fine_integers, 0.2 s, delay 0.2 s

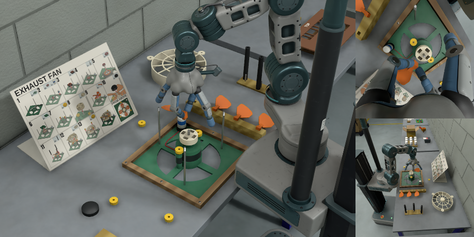R 378 177 979, 0 0 -100, -20 98 0, 11, tips 0 -15 157, 98 0 156, 0 15 157, -99 0 155. Base. Camera -609 1089 2024, 58 -52 -63, -67 -74 0
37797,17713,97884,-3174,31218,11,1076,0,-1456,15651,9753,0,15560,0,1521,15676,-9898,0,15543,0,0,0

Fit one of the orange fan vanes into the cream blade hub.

36581,19189,95178,-5127,31006,67,0,0,-954,15440,9768,0,15571,0,637,15247,-9923,0,15527,-4,0,-2
